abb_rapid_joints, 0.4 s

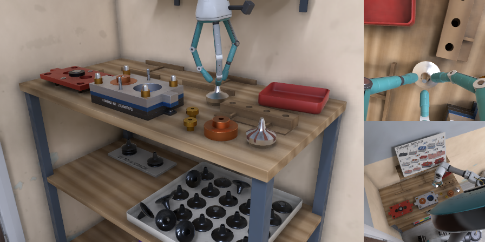R joints 110 37 -106 85 -84 78 57, 637 -134 66, 12 1 -99, -98 18 -11, 24, tips 0 -18 200, 16 9 200, -16 9 200. Torso joints 250. Base. Camera 12 -693 311, 62 68 -39, 74 -68 -2
MoveAbsJ [110.1,37.3,-105.6,85.1,-84.0,78.1,56.7], vmax, fine, tool0;
g_MoveTo 24.1;
Set_thumb [0.0,-18.3,199.6];
Set_index [15.9,9.5,199.5];
Set_middle [-15.9,9.5,199.7];
Set_torso [250.2];
Set_base [0.0,0.0,0.0];

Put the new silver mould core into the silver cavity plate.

MoveAbsJ [108.4,37.6,-106.1,86.0,-85.9,75.7,57.6], vmax, fine, tool0;
g_MoveTo 24.2;
Set_thumb [0.0,-18.6,199.6];
Set_index [15.6,9.8,199.4];
Set_middle [-15.9,9.3,199.7];
Set_base [-0.1,0.1,0.0];
